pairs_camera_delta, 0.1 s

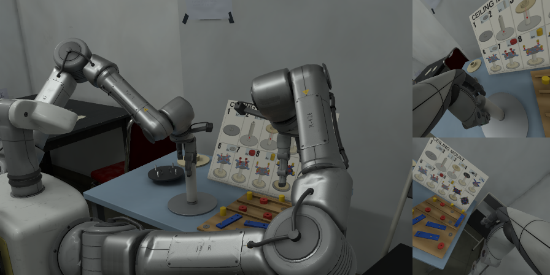R 200 78 931, 4 95 31, 68 -26 68, 104, tips 9 -10 133, 25 112 135, 7 113 135, -11 113 131. L -50 97 1278, 5 95 30, -2 30 -95, 37, tips 14 -24 134, 26 -77 135, 7 -78 135, -11 -44 71. Base. Camera 611, -5 -95 -31

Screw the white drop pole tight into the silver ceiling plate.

R: position x=+0 y=+0 z=+0 | L: position x=-1 y=-1 z=+0 rotation rx=-0.3 ry=-26.3 rz=-8.0 grip=-3 thumb thumb_x=+0 thumb_y=-2 thumb_z=+0 index index_x=+0 index_y=+2 index_z=+0 middle middle_x=+0 middle_y=+3 middle_z=+0 ring ring_x=+0 ring_y=+0 ring_z=+0 | base forward=+0 left=+0 turn_left=+0.0
